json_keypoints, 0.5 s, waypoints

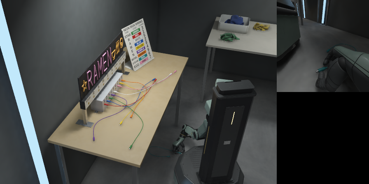R 406 144 -2, -46 -9 -88, -23 97 2, 16, tips 24 32 128, 23 81 130, 8 52 90, -13 48 80. Base. Camera -1654 845 2305, 80 -11 -59, -14 -99 0
{"arm": {"points": [461.9, 154.5, 103.6, 410.6, 126.4, -2.6, 402.3, 161.3, -1.8], "thumb": [23.6, 31.7, 128.0], "index": [22.9, 80.9, 130.4], "middle": [7.9, 52.5, 89.6], "ring": [-13.3, 48.3, 80.3]}, "base": [0.0, 0.0, 0.000]}

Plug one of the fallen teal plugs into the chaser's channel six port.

{"arm": {"points": [461.2, 154.2, 101.0, 408.6, 130.9, -5.2, 402.6, 156.8, -4.5], "thumb": [22.3, 36.1, 128.7], "index": [24.2, 71.4, 130.5], "middle": [7.1, 52.5, 89.8], "ring": [-13.3, 48.3, 80.5]}}
